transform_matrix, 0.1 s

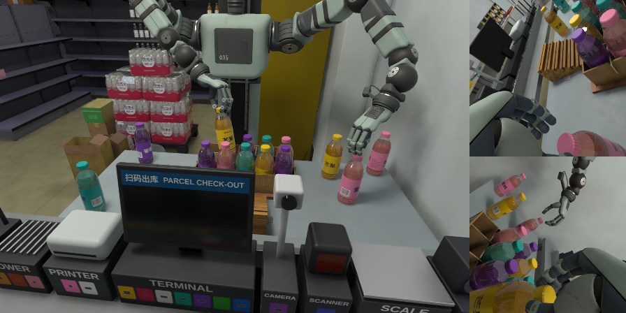R 410 -2 185, 30 16 -94, 30 92 25, 18, tips 13 24 104, 17 53 105, 4 57 106, -11 50 103. L 512 396 131, 0 1 -100, -64 77 0, 36, tips 12 -15 104, 18 -64 105, 3 -64 105, -10 -64 102. Base. Camera 1199 130 468, -86 -10 -49, -12 99 0
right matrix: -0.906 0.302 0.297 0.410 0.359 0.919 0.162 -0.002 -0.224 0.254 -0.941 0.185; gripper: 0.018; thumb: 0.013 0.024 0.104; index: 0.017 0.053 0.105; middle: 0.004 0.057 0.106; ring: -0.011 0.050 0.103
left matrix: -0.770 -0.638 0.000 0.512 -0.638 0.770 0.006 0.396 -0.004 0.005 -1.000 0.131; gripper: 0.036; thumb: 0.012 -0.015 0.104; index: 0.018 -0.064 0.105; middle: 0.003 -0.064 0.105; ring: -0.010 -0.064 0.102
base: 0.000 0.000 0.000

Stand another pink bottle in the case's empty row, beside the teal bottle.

right matrix: -0.905 0.301 0.299 0.413 0.360 0.918 0.166 0.001 -0.225 0.258 -0.940 0.177; gripper: 0.003; thumb: 0.014 0.040 0.100; index: 0.017 0.044 0.102; middle: 0.004 0.050 0.103
left matrix: -0.764 -0.645 0.000 0.512 -0.645 0.764 -0.007 0.396 0.005 -0.006 -1.000 0.109; gripper: 0.027; thumb: 0.012 -0.019 0.104; index: 0.018 -0.059 0.105; middle: 0.003 -0.058 0.105; ring: -0.010 -0.058 0.102
